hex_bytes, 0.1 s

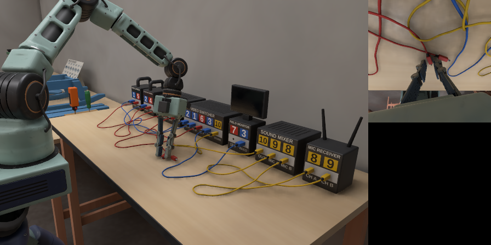R -68 390 921, -14 95 -28, 89 0 -46, 22. Base. Camera 415, 0 30 95, 100 0 0

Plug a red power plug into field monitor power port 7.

81D8007F480680A7FEFFF800800800
